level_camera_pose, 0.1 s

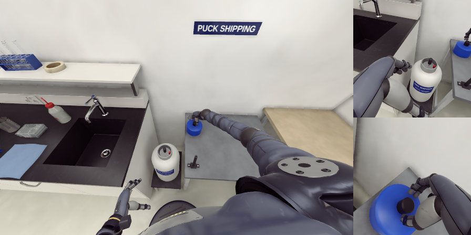R 151 745 604, 0 100 0, -22 0 98, 46, tips 15 16 125, 24 77 125, 6 77 125, -10 40 66, -21 39 60. L -151 626 90, 55 77 33, 52 0 -85, 96, tips 15 12 123, 21 -106 124, 4 -106 125, -13 -107 122, -28 -104 102. Base. Head -21 49. Camera 1297, 0 75 66, 100 0 0
R538686401500600500478500598046t500500500i500500500m500500500r500500500l500500500 L462656273555577533552500415096t500500500i500500500m500500500r500500500l500500500 B500500500 E500500

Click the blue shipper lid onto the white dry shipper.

R538690401500600500479500598046
